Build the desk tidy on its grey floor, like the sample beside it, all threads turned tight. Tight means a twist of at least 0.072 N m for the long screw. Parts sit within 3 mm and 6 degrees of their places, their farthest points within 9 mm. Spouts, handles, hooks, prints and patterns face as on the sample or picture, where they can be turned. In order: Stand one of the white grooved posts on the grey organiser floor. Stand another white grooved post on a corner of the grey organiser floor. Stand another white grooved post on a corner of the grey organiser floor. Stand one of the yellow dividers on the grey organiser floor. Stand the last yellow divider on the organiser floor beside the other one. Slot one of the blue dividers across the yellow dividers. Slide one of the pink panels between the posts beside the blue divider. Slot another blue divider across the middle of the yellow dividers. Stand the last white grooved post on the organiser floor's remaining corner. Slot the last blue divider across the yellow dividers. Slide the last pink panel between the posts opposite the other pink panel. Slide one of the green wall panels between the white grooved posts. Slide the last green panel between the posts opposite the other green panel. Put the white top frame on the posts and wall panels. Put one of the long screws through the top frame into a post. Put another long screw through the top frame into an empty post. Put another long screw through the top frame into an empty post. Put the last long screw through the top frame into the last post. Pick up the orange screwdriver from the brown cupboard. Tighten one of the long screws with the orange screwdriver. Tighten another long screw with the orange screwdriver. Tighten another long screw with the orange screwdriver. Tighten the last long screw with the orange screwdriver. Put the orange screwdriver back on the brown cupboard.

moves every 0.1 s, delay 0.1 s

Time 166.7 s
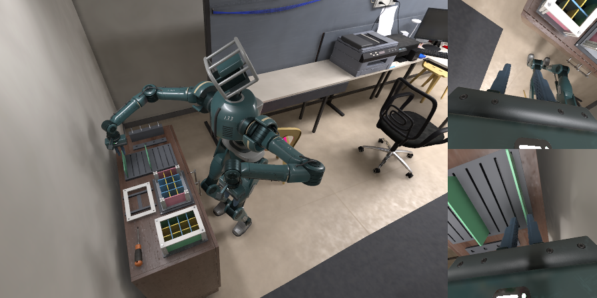C546 R342769497500600500405500470018e392697549 L507729389501600500433500574044e582681390

R498506500
hold
R500500500500500500500
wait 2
R500504500
R500509500e500501498
R500516500e499504494
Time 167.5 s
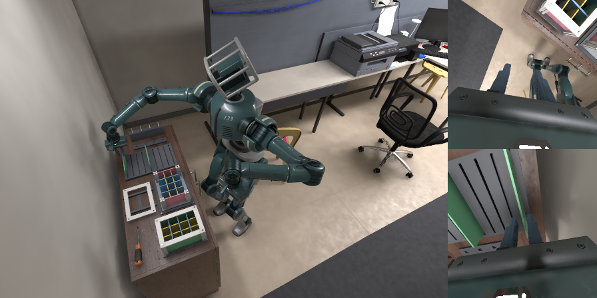C546 R340772497499600500406499466018e392699548 L507729389501600500433500575044e582681390

R500519500
R501518500
R500512500
R500506500
R500501500500499500500
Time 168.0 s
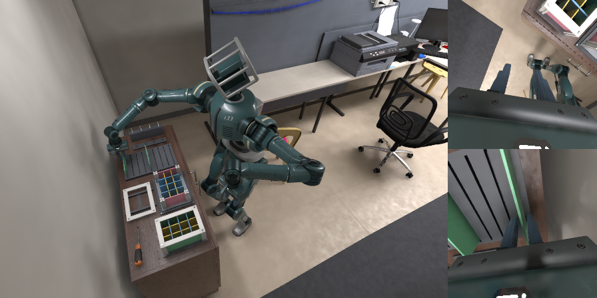C546 R340780498499600500406499466018e392702546 L507729389501600500433500575044e582681390

R500500500
R500500500500500500482
R500500500
hold
hold
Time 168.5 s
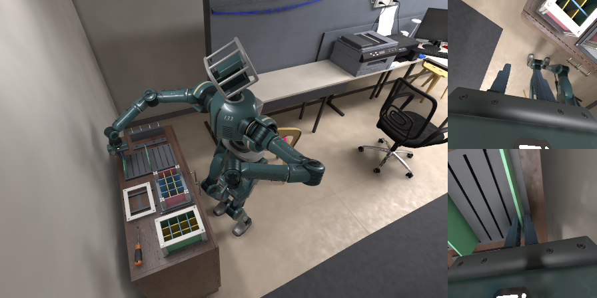C546 R340781498499600500406499466009e392702546 L507729389501600500433500575044e582681390

R500499500
R500493500
R500485500
R500471500
R500460500
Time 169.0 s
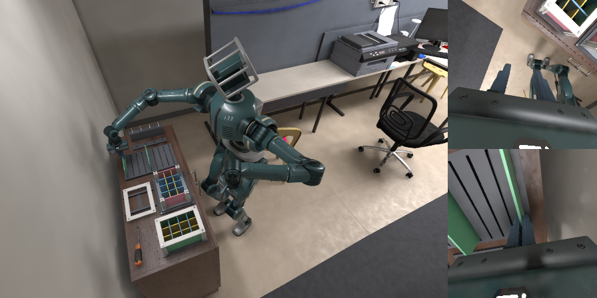C546 R340779498499600500406499466003e392701546 L507729389501600500433500574044e582681390

R501454499e500478505
R503453498
R512460491
R524470482
R533482474
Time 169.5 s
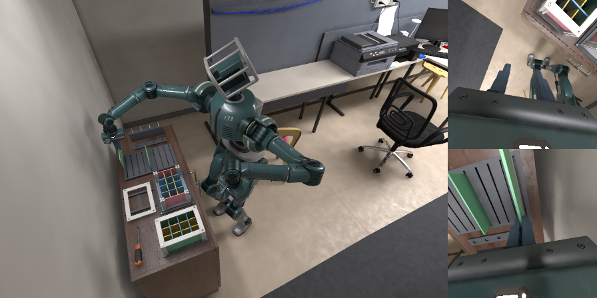C546 R342755496499600499406499466003e393691550 L507729389501600500433500575044e582682390

R539491471e500493494
R541498469e500494490
R541500469e500495487
R541500469e500495483
R541500469e501495483
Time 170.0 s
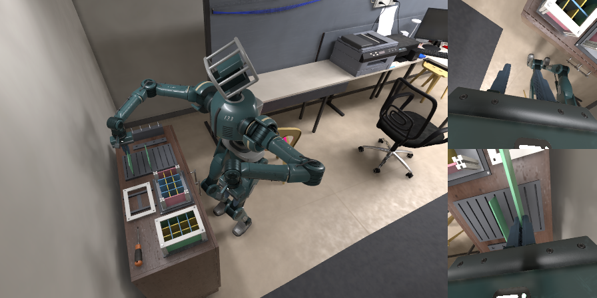C546 R362750479499600499406499466003e393687547 L507729389501600500433500575044e582682390

R541500470
R541500470
R541500469
R541500469e504497472
R541500469e506495470
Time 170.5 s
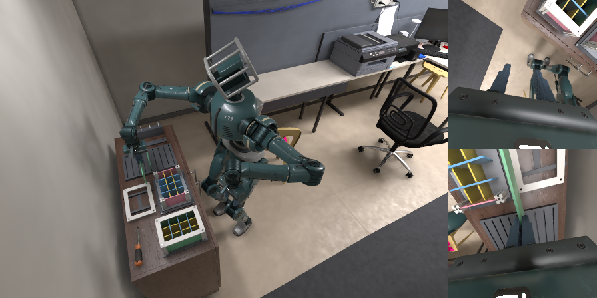C546 R382750463500600499406499466003e393685535 L507729389501600500433500575044e582682390

R540501470e507497470
R534506474e507501472
R526512480e506504478
R514515489e504505485
R505514497e501506494
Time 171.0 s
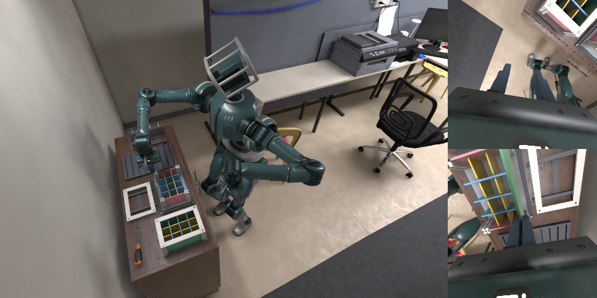C546 R403753446500600499406500466003e397685519 L507730389501600500433500575044e582681390

R500508500
hold
hold
hold
R500501500
R500503500
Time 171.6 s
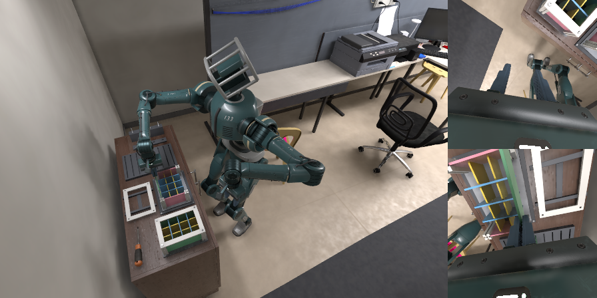C546 R404757445500600499406500466003e397686518 L507729389501600500433500575044e582682390

R500505500500501500500
R500505500
R500505500
R500505501
R500505501
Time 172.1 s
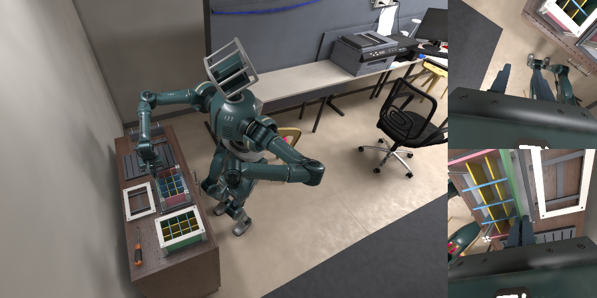C546 R404759445500600499406500466003e397687518 L507729389501600500433500575044e582682390

R500505500
R500504500
hold
hold
hold
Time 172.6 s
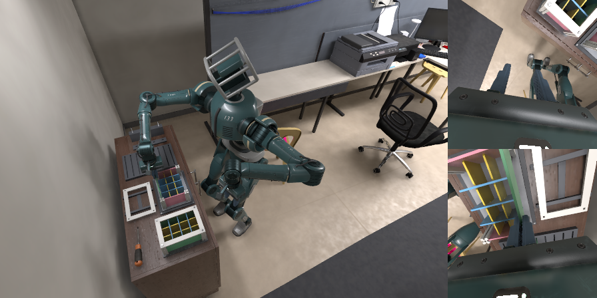C546 R404761445500600499406500466003e397689518 L507729389501600500433500575044e582682390

R500504500
R500509500
R500515500
R500520500
R500522500
R500522499
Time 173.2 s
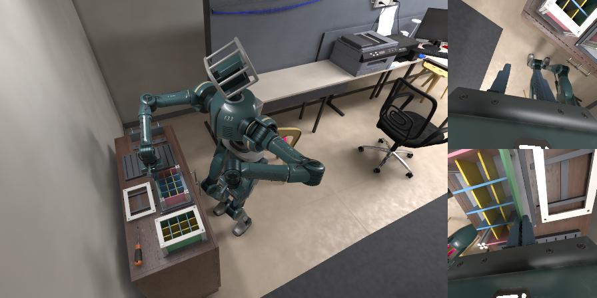C546 R404766446500600499406500466003e397692517 L507729389501600500433500575044e582682390

R500521500
R500519500e501507497
R500513500e501504497
R500508500e500503498
hold
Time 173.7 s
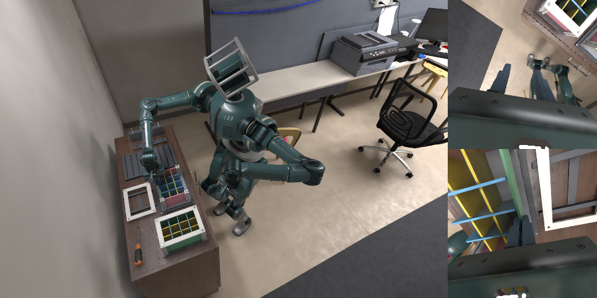C546 R403777446500600499406499466003e397697515 L507729389501600500433500575044e582681390

R500501500
hold
hold
R500501500500500500511
hold
hold
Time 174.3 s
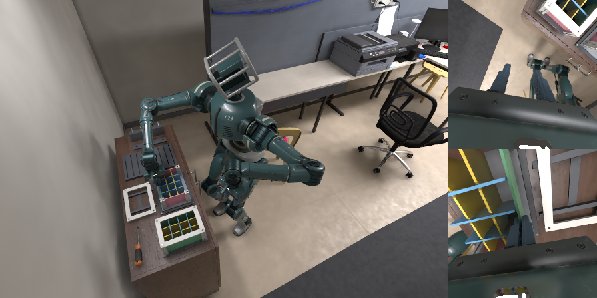C546 R403778446500600499406499466007e397697515 L507729389501600500433500574044e582681390

hold
R500496500
R500489500
R499481502
R498474505
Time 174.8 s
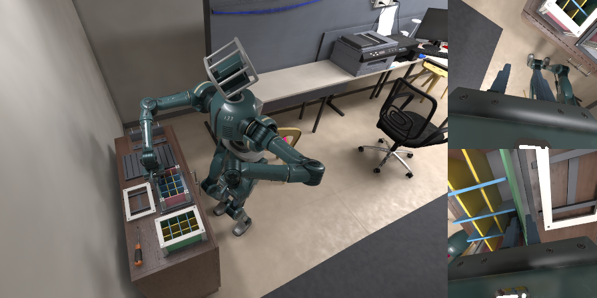C546 R403775446500600499406499466014e397696515 L507729389501600500433500575044e582681390

R492475514500500500504
R485483529e491488532
R479492542e490491542
R477498547e492494546
R476500548
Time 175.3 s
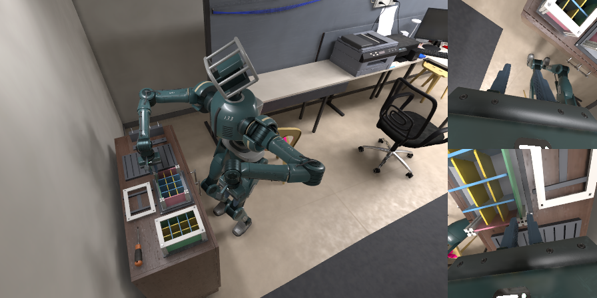C546 R397766460500600499406499466018e394690529 L507730389501600500433500575044e582681390

R476500549
R476500548
R475501548
R475500548e507500546
R476500549
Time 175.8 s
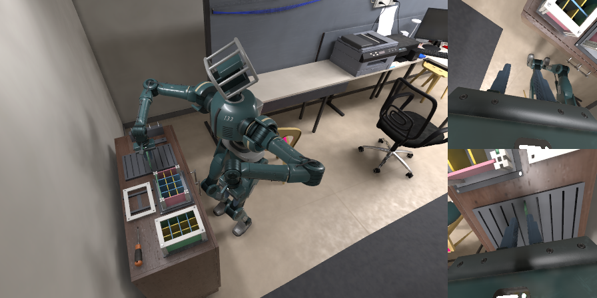C546 R384767487500600499406499466018e393691555 L507729389501600500433500575044e582682391

R477502546500499500500
R478506544
R483509534
R491512518
R496511506
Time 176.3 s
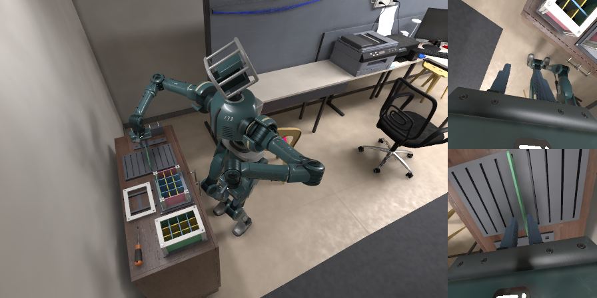C546 R374769509500600499406499466018e399694576 L507729389501600500433500575044e582682390

R499506501
hold
R500500500
hold
R500502500
R500506500
